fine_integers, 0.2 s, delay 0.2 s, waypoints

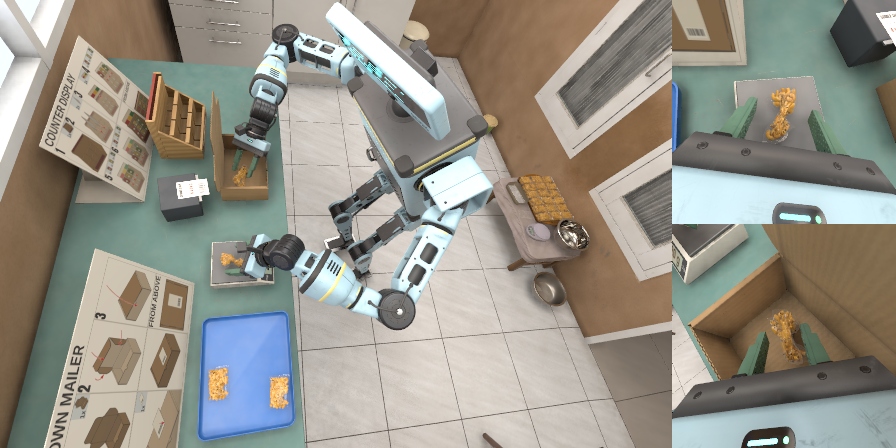R 534 -169 50, 51 49 -71, 70 -72 1, 45. L 644 139 66, 58 -41 -71, -57 -82 0, 72. Base. Camera 674 515 987, -34 -37 -87, -90 40 18
53361,-16913,5002,-24758,-10120,-10205,4497,64450,13896,6582,25811,-8122,10669,7235,0,0,0

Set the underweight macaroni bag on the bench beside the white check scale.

51679,-18501,10580,-24754,-10128,-10215,4497,64465,13901,10689,25813,-8127,10783,7235,10,-42,2
